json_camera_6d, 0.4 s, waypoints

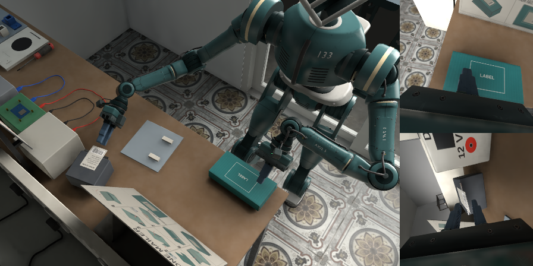R -357 29 1338, -36 91 -21, 14 28 95, 26. L 207 158 1245, -41 85 33, -77 -52 38, 0. Base. Camera 1193, -2 -57 -82
{"right": {"position": [-0.357, 0.029, 1.338], "rotation": [-0.921, -0.313, 0.232, 0.145, 0.279, 0.949], "gripper": 0.026}, "left": {"position": [0.207, 0.158, 1.245], "rotation": [-0.487, 0.096, -0.868, -0.770, -0.516, 0.375], "gripper": 0.000}, "base": [0.000, 0.000, 0.000]}

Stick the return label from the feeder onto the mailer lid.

{"right": {"position": [-0.366, 0.050, 1.332], "rotation": [-0.918, -0.318, 0.236, 0.140, 0.298, 0.944], "gripper": 0.026}, "left": {"position": [0.207, 0.158, 1.245], "rotation": [-0.487, 0.096, -0.868, -0.770, -0.516, 0.375], "gripper": 0.000}, "base": [0.000, 0.000, 0.000]}
